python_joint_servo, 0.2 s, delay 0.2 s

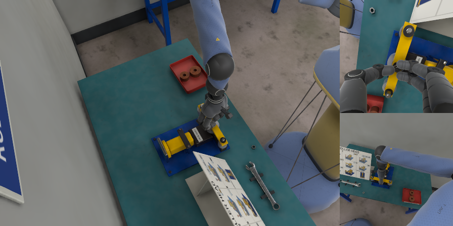R joints 104 38 -111 124 -74 2 158, 619 -155 120, 0 0 -100, 96 28 0, 3, tips 0 -15 159, 15 9 160, -15 11 161. Torso joints 750. Base. Camera 909 352 1182, -11 -50 -86, -93 35 -8
arm.servo_j([1.824, 0.661, -1.941, 2.159, -1.286, 0.042, 2.752])
arm.gripper.move(0.003)
arm.move_thumb(0.000, -0.015, 0.159)
arm.move_index(0.015, 0.009, 0.160)
arm.move_middle(-0.015, 0.011, 0.161)
torso.move(0.750)
base.move(0.000, 0.000, 0.000)

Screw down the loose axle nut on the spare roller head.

arm.servo_j([1.859, 0.647, -1.989, 2.159, -1.246, 0.054, 2.962])
arm.gripper.move(0.007)
arm.move_thumb(0.000, -0.018, 0.158)
arm.move_index(0.015, 0.012, 0.160)
arm.move_middle(-0.015, 0.014, 0.161)
